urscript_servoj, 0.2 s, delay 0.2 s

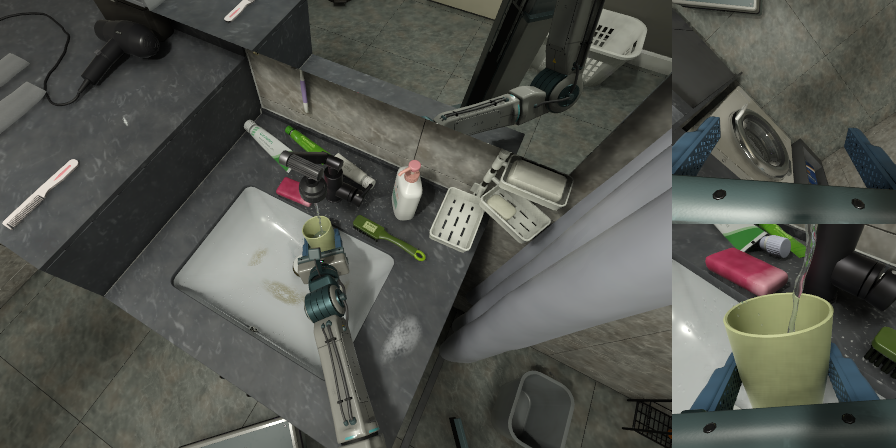R joints -3 25 90 0 -24 -166, 617 -456 13, 89 -17 -42, -9 -97 22, 68. L joints -18 144 122 131 -48 25, 451 378 384, 0 0 -100, 0 100 0, 110. Torso joints 834. Camera 257 -412 824, 43 -10 -90, -26 -96 -2
servoj([-0.0500, 0.4287, 1.5629, -0.0058, -0.4148, -2.9006]) # right
rq_move(98) # right
servoj([-0.3092, 2.5151, 2.1303, 2.2927, -0.8399, 0.4315]) # left
rq_move(0) # left
set_torso([0.834])

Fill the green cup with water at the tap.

servoj([-0.0506, 0.4290, 1.5641, -0.0066, -0.4149, -2.8997]) # right
rq_move(121) # right
servoj([-0.3085, 2.5141, 2.1310, 2.2915, -0.8404, 0.4326]) # left
